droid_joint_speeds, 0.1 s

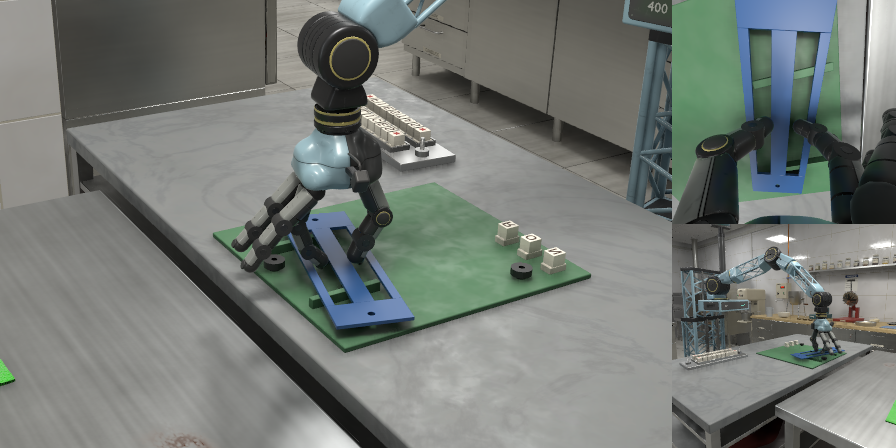R joints -4 66 -25 68 30 53 7, 885 -133 46, -1 1 -100, 84 -55 -2, 26, tips 0 -26 176, 30 124 157, 0 23 178, -30 125 157. Torso joints 653. Camera 1883 733 702, -68 -60 -42, -66 75 2

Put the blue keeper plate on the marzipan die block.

[0.00, -0.03, 0.00, 0.01, -0.01, 0.02, 0.00, 0.84, 0.000, 0.000, 0.000, 0.000, 0.000, 0.000, 0.000, 0.000, 0.000, 0.000, 0.000, 0.000, 0.000]
